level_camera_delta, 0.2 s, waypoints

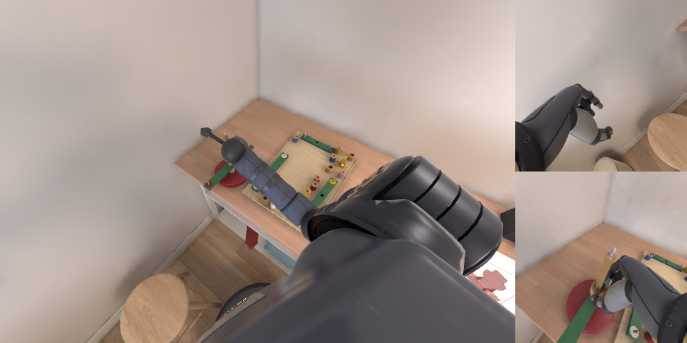R -111 596 517, -38 91 17, 41 0 91, 13, tips 16 26 124, 16 65 125, 7 45 63, -11 43 56, -22 41 51. L -498 525 -111, -16 97 20, 62 26 -74, 26, tips 15 -18 124, 15 -75 126, 7 -44 74, -10 -40 66, -22 -39 60. Base. Head -40 54. Camera 727, 0 81 59, 100 0 0

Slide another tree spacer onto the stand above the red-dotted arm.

R500529500500500500487t502513497i501487496m500500500r500499500l500500500 L500500500t500500500i500500500m500500499r500500500l500500500 B500500500 E501500
